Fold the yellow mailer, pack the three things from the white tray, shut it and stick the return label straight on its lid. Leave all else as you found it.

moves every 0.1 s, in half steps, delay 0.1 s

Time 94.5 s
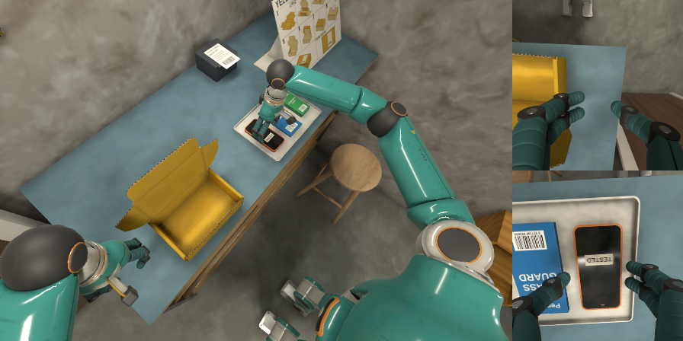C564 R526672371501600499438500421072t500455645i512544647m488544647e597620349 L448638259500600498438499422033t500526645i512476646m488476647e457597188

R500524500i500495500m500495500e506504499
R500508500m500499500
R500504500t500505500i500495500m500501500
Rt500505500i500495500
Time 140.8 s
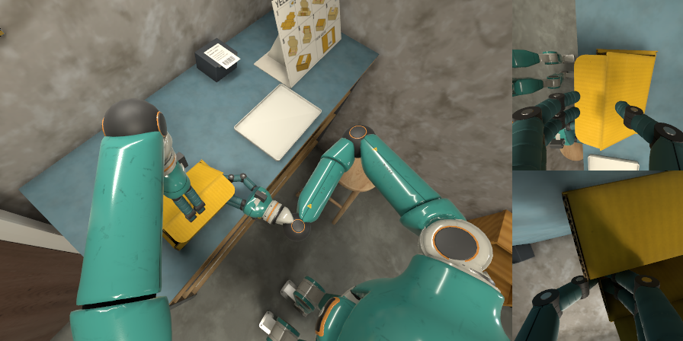C564 R493658317416506554446483418000t500493643i512506644m488509646e586638344 L473629293511599489425516565045t500532645i512470647m488469646e483577227

hold
Rm500476485
L502500502
L502502502
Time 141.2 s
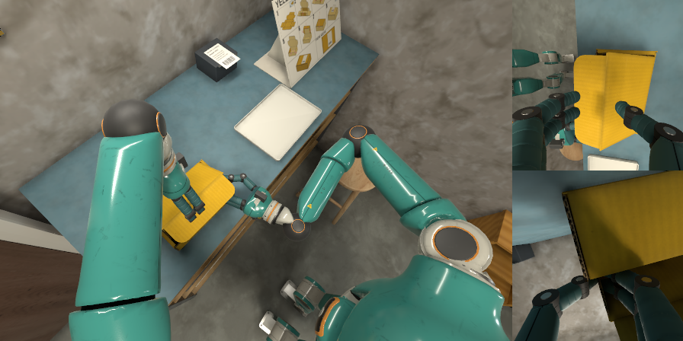C564 R493658317416506554446482418000t500493643i512506644m488509646e586638344 L473629293511599489425515565045t500532645i512470647m488469646e483577227

hold
hold
hold
Rt500512494i500492496 L514522504505500507500
Rt500508496i500494497m500482490 L528544506511500511500
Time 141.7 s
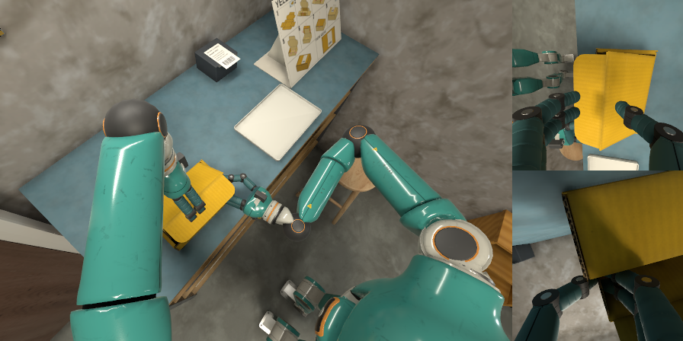C564 R493658317416506554446482418000t500493643i512506644m488509646e586638344 L473630294510599490425515565045t500532645i512470647m488469646e482577226

Rt500503499i500498499m500494497 L524548505509500509500
Rt500499500i500501500m500501500 L512540504505500505500e495498493
R504500499t500498500i500502500m500502500 L506524503e498500498
R511500493t500497500i500503500m500503500 L502506500
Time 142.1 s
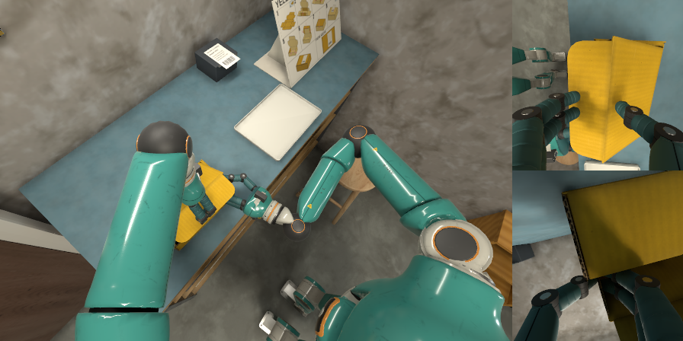C564 R493658317416506554446482418000t500492644i512507645m488511646e587638344 L478640295504600495425507565045t500532645i512470647m488469646e481576224

R526498483t500496500i500504500m500504500
R537496479t500495501i500505501m500504500
R544496485500492500500t500488501i500512501m500510500e531488512
R546496502500484500500t500489501i500511501m500508500
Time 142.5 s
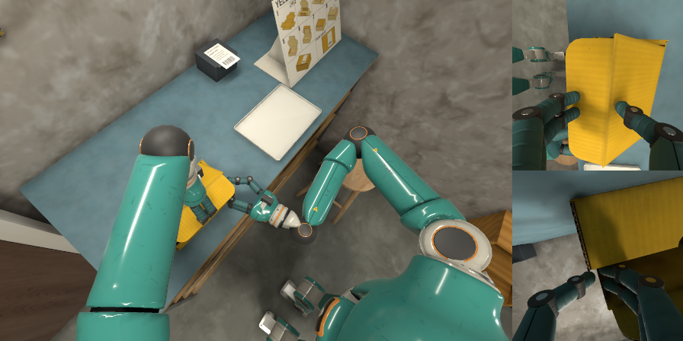C564 R499657314416506553447482417009t500487644i512512645m488515646e590638345 L478640295505600495425507565045t500532645i512470647m488469646e480576223

R542492521500474502500i500509501
R536492535500468500500t500496501i500505501
R529492538499468490500t500489501i500511501m500510501
R520494535500472482500t500482500i500519500m500517500
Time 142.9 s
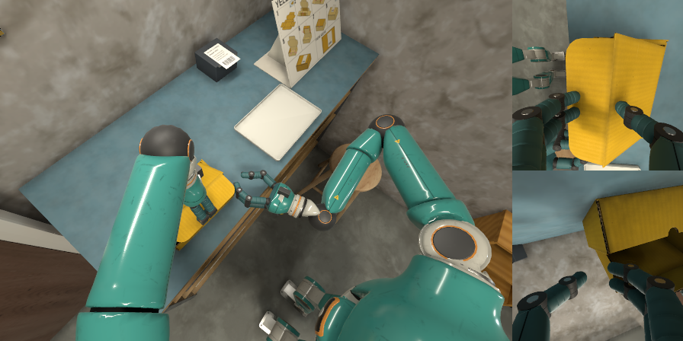C564 R508656318407507536464483408028t500477645i512522646m488523646e612624350 L478640295505600495425507565045t500532645i512470647m488469646e480576223

R511492528501478474500t500475500i500525500m500524500
R505494521500484468500t500473500i500528500m500527500
R502494516500488466500t500473500i500529500m500529500
R500494516502490466500t500472500i500528500m500528500
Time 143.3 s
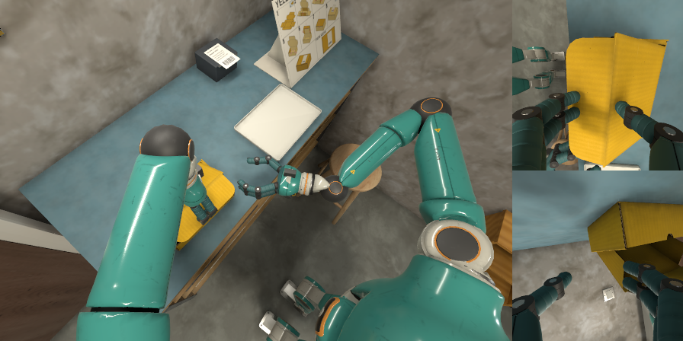C564 R510655324406526522475489404083t500449646i512549647m488549647e623608348 L478640295505600495425507565045t500532645i512470647m488469646e480576223

R498494514502492466500t500475497i500524496m500525496
R496496514500492466500t500474489i500527488m500527488
R496496514500490466500t500482489i500521488m500521488e491448491
R495494511503490464500t500486491 Lm500500501
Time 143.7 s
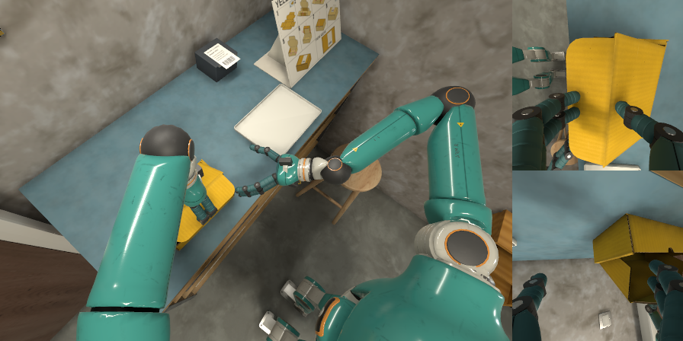C564 R510655327414549516479496402126t500417641i512581642m488581642e623597347 L478640295505600495425507565045t500532645i512470647m488469646e480576223

R495496511502490466500
R495498511502488466500t500496497
R493498511502484468500
R489498509502480468500
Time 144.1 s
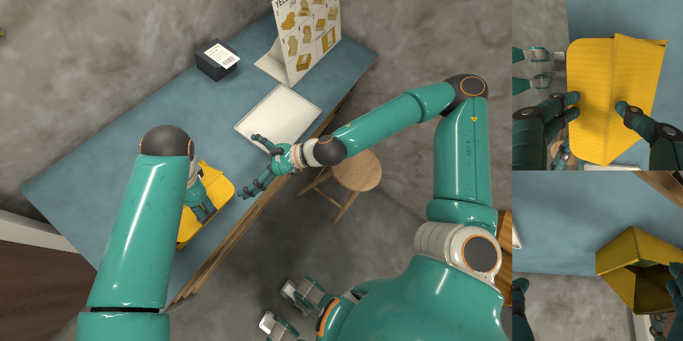C564 R509654330428569511488503401126t500407634i512592635m488591635e618589345 L478640295505600495425507565045t500532645i512470647m488469647e480576223

R487502508502476472500
R487502506501474478500
R485504506500470482500 Lm500500499
R481504504500466488500
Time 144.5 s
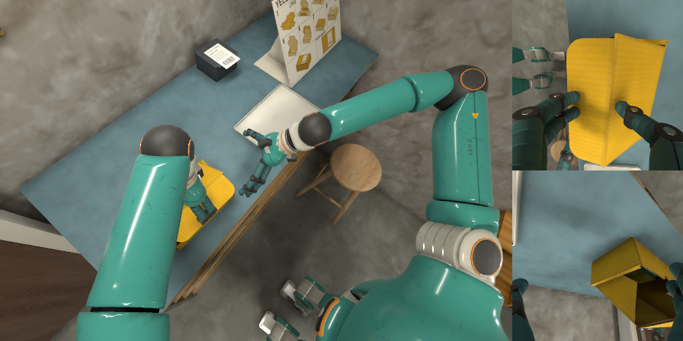C564 R507655331441581500507504400126t500407633i512592635m488592635e611585345 L478640295505600495425507565045t500532645i512470647m488469647e480576223

R480506501497464496500
R480506499496464501500e479516505
R482506500495466505500
R480506499493466507500
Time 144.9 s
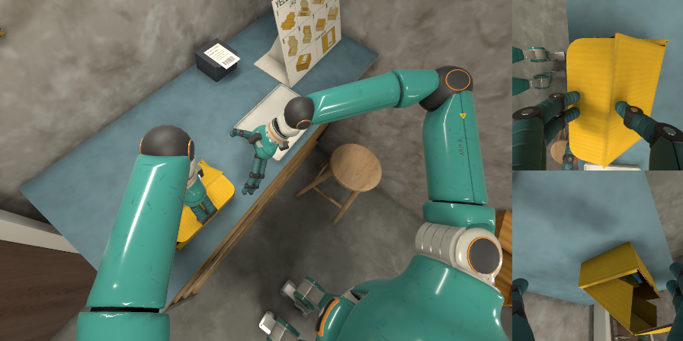C564 R502656331446582483533502406126t500407633i512592635m488592635e606589346 L478639295504600495425506565045t500532645i512470647m488469646e480576223

R480510497493466507500
R480508497495466509500
R480506497495466509500
R480506499493466509500 Lm500500501
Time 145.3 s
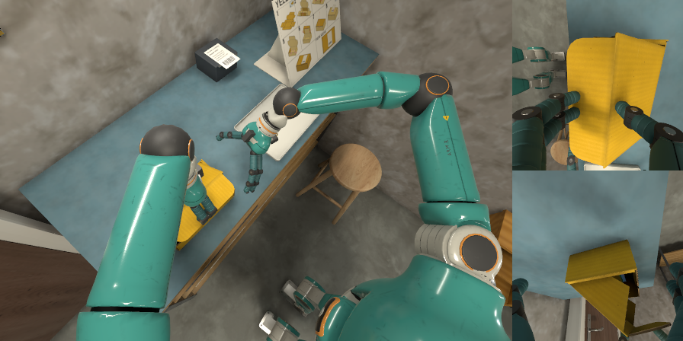C564 R498658330448578465556500417126t500407633i512592635m488592635e601597348 L478640295504600495425507565045t500532645i512470647m488470646e480576223

R480508497493466509500
R480510495495468509500
R481514492497480506500e472540500
R485518488e486532500
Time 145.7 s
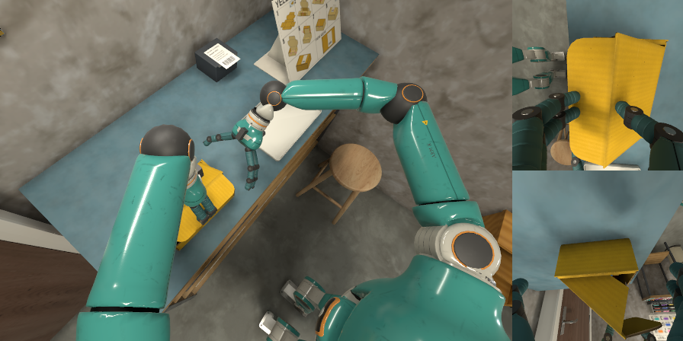C564 R494659329454573449574500433126t500407633i512592635m488592635e593606348 L478640295504600495425507565045t500532645i512470647m488470647e480576223

R488520486e488524500
R486518486e488512498 Lm500500499
R488524484
R486518484
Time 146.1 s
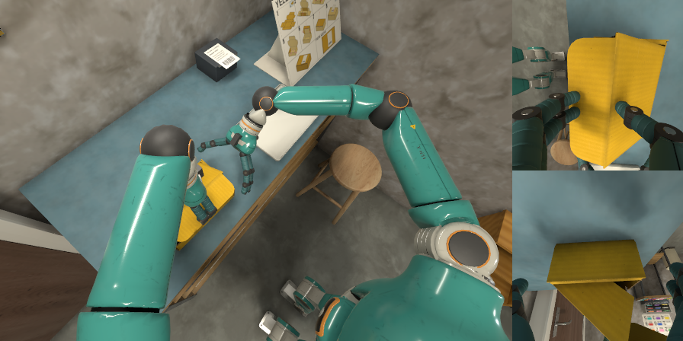C564 R491664326455573449575500434126t500407633i512592635m488592635e591610348 L478640295505600495425507565045t500532645i512470647m488470647e480576223

R488522486 L500502500
R490520487t500503503i500495503m500496503
R493510493t500511508i500488508m500488508 Lm500500501
Rt500512508i500488508m500488508
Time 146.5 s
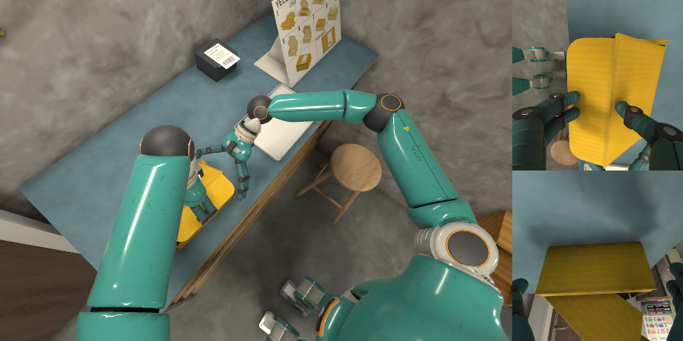C564 R488668323455573449575500434126t500408635i512590636m488590636e588612347 L478640295505600495425507565045t500532645i512470647m488470646e480576223

Rt500513508i500489507m500488507
Rt500511506i500490506m500490506 L500502500502500502500
Rt500502501i500490504m500490504 L496502503509500511500
Rt500495497i500490503m500503499 L491504507516500520500
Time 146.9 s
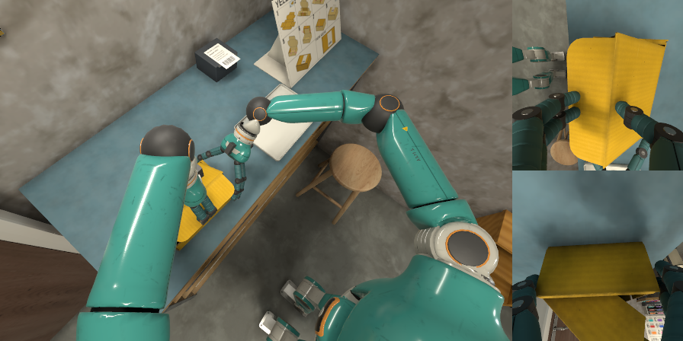C564 R488668323454573449575500433126t500421643i512577645m488578644e588612347 L478640295503600496425505565045t500532645i512470647m488469647e480575222

R500502498t500502501i500499500m500499501 L489510509519500523500
Rt500511505i500499501m500496502 L489516509518500520500m500501499
R498502500t500520508i500496502m500488504 L487518510511500511500e501492494
Rt500515506i500491504 L484520512m500503499
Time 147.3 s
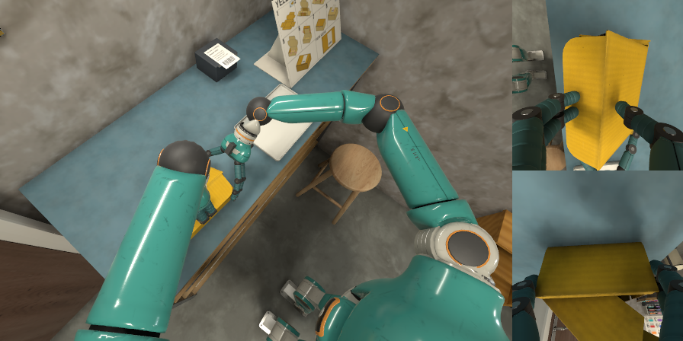C564 R488668323454573449574500433126t500421643i512574646m488576645e588612347 L475642297488599509425485565047t500532645i512469647m488467647e479572219

Rt500519507i500483506m500484506 L482518516497500496500
Rt500519507i500481505m500485505 L482518516493500491500m500504500
Ri500482505 L489512511495500493500i500503500
Rt500520507i500483504 Lm500505500
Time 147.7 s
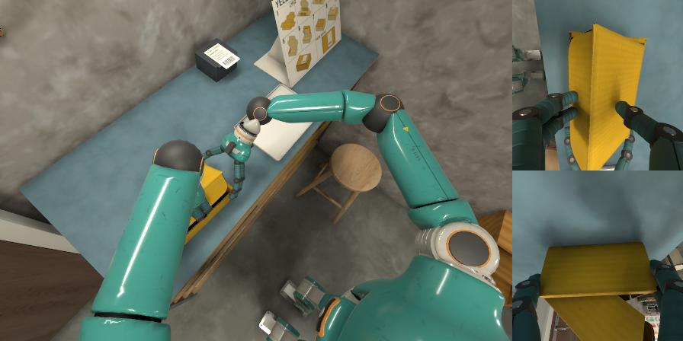C564 R488667323454573449574500433126t500422643i512572647m488573646e588611347 L472645300492599506425490565048t500532645i512467647m488467647e479577223

Li500504500m500505499
Lm500506499
L498504504500500500500
L499510504495500493500i500504500
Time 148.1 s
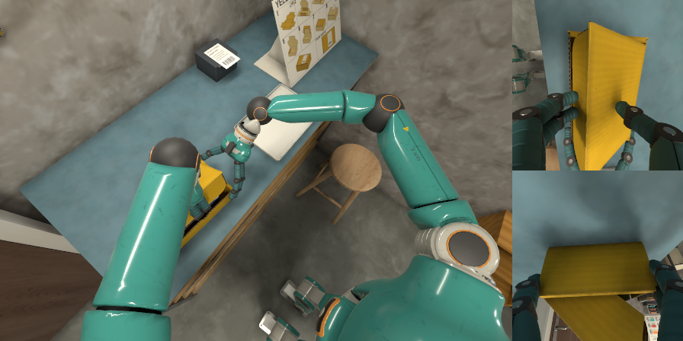C564 R488667323454573449574500433126t500421643i512571647m488572646e588611347 L472645300492600505425490565046t500532645i512468647m488468646e480577223

L503516504491500491500m500506500
L506520501500500500500
L508522497511500511500i500504499
L509522493516500518500
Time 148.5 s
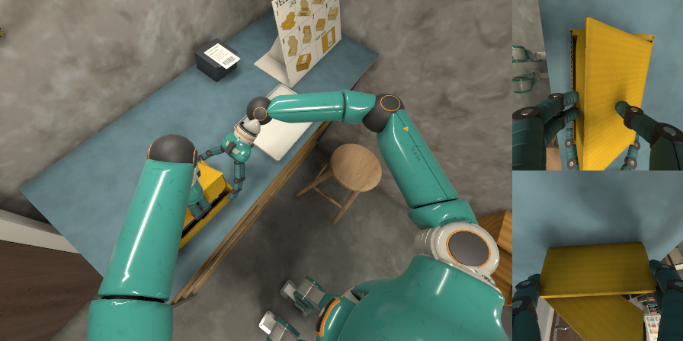C564 R488667323454573449574500433126t500421643i512571647m488572646e588611347 L473648300493600504425492566046t500532645i512469647m488469647e479578223

L509524493516500518500e501470476
L509524493516500518500
L511524493514500516500
L513522490505500505500
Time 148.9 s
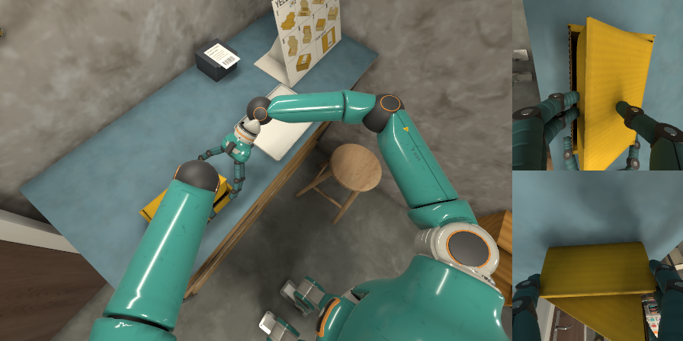C564 R488667323454573449574500433126t500421643i512571647m488572646e588612347 L475652298479597516427474564046t500533645i512470646m488470647e479572218

L516520488495500493500t500498500
L513516492488500484500t500496500m500504499
L508512497484500482500t500496499
L504510499484500482500t500493499i500503500m500504499
